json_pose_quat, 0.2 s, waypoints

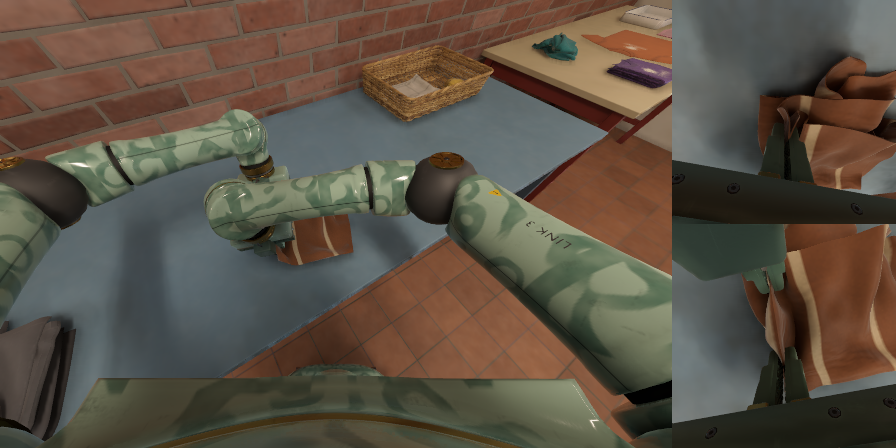R 419 137 35, 25 -5 -97, 19 -98 10, 5. L 502 149 34, -23 -14 -96, 18 -98 10, 3. Base. Head 0 56. Camera 164 0 498, 56 0 -83, 0 -100 0
{"right": {"position": [0.419, 0.137, 0.035], "rotation": [0.040, 0.986, 0.101, 0.124], "gripper": 0.005}, "left": {"position": [0.502, 0.149, 0.034], "rotation": [0.061, 0.988, 0.082, -0.120], "gripper": 0.003}, "base": [0.000, 0.000, 0.000], "head": [0.001, 0.977]}

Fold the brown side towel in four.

{"right": {"position": [0.420, 0.134, 0.055], "rotation": [0.059, 0.985, 0.103, 0.123], "gripper": 0.000}, "left": {"position": [0.502, 0.146, 0.056], "rotation": [0.081, 0.986, 0.080, -0.120], "gripper": 0.000}}
